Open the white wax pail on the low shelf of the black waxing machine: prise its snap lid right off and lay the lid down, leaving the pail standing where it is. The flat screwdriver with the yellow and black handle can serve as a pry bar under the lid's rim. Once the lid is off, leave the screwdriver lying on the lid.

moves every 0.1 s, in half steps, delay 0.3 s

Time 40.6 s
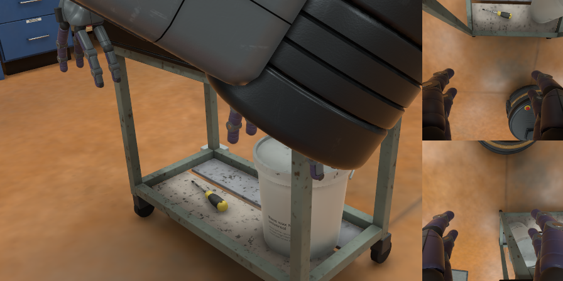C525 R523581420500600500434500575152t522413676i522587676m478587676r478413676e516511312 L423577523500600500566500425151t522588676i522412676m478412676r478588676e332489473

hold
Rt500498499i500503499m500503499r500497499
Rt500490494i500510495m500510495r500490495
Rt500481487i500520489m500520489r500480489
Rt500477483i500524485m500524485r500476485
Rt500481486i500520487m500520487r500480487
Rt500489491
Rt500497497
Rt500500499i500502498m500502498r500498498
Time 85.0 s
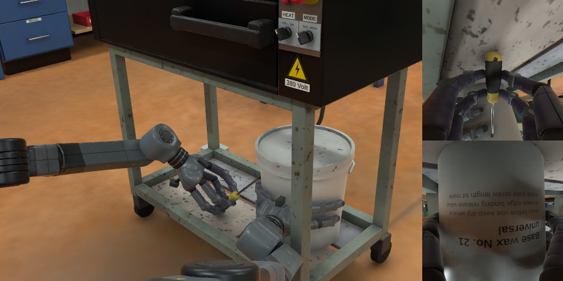C525 R547671516546520586412500547152t522398668i522603667m478610664r478391664e497610366 L501685542567574497524483596026t522524675i522478675m478482675r478520674e382610473

R501498502
hold
hold
R502496499 L497488503
R501496494 L495476504499502496500
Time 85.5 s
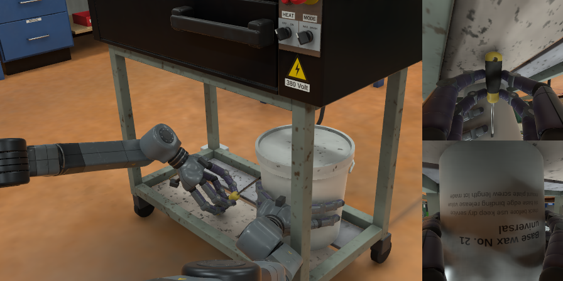C525 R547671516547520586412500548152t522399670i522604667m478610664r478392665e497609366 L501685542567574497524483596026t522524675i522478675m478482675r478520674e382610473

R500494490 L497472505497506487500
R500494487 L498478504495510481500
R497496484t500507504i500493504 L503482500491510476500
R498498481r500502502 L509482498490508472500
R499500480t500506503m500496503 L517488489490502472500
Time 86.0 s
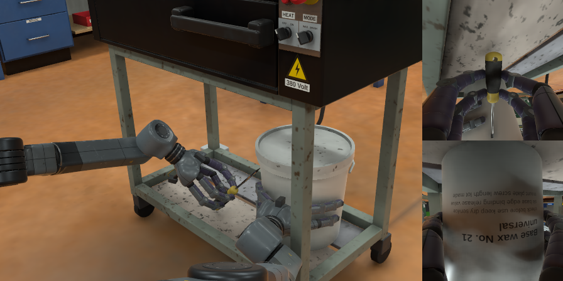C525 R546671514546520586412500547152t523402671i522601668m478608665r478395667e500609363 L500680543573568492526483595026t522524675i522478675m478482675r478520674e381611473

R499500480t500505503i500496503 L522492482489496473500
R498500481i500496503m500497503 L525492477487492472500
R496500483 L527492476487492472500
R499502486 L527496476489492473500
R498504491i500496502 L526498479490492478500
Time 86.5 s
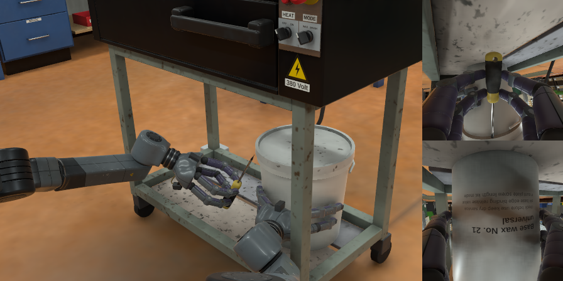C525 R546670509546520586412500547152t523409676i522598671m478605668r478396669e505609358 L504676540586548486524486596026t522524675i522478675m478482675r478520674e385615469

R499502496i500496502 L525504480489494480500i500535483
Ri500496503 L522504482491494482500
Ri500496502 L513504487496496488500
R500500500i500495503
Ri500495503
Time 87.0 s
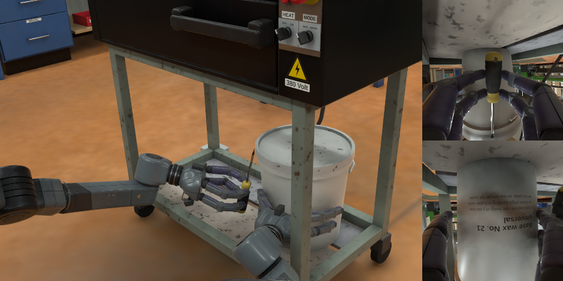C525 R545671506546520586412500547152t523410677i522594673m478603670r478397669e507609355 L513675533596525488514493599026t522524675i522478675m478482675r478520674e388625461

Ri500495503
R499498498500502500500t500503499i500494501m500481506r500517507
R480486491500512500500t500504499i500494501m500480506r500518507
R462474485498522501500m500487505
R457468481498524501500t500499499m500499500r500506502e503498495
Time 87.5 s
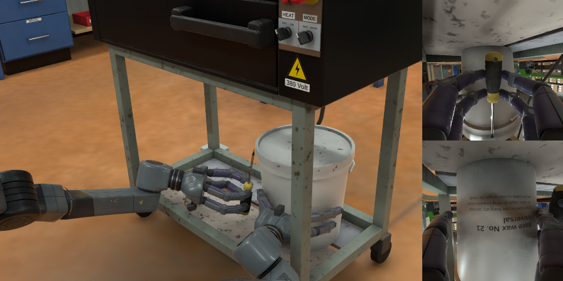C525 R545671506546520586412500547152t523411677i522593675m478600671r478399670e507609355 L513675533597523489514493599026t522524675i522478675m478482675r478520674e388626461

R458464480497522500500t500497500m500505499r500506501
R465456482497518500500t500498500m500504498r500506500
R472448484500516500500t500503500 L500498500
R477440485500512500500t500506500r500505500
R482436487500508500500t500506500r500505500e517478492
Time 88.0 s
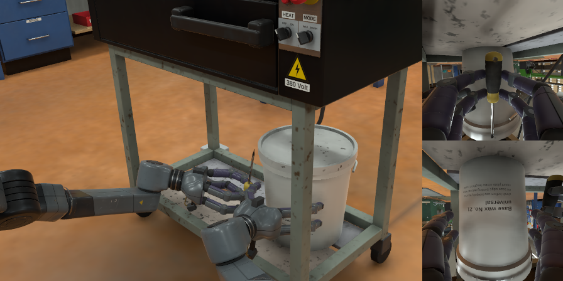C525 R535662501561523576422500563152t523412676i522588676m478590675r478418676e509608352 L513675533597523488514493599026t522524675i522478675m478482675r478520674e388625460

R486434486500508500500t500504500m500501500r500505500e516476495
R484434487500508500500t500503500r500505500e513478497
R484434487500510500500t500503500r500505500 L498500507500494503500
R487434487500510500500r500505500 L496498511500488503500
R487436487500508500500t500502500r500505500 L494498512501486502500
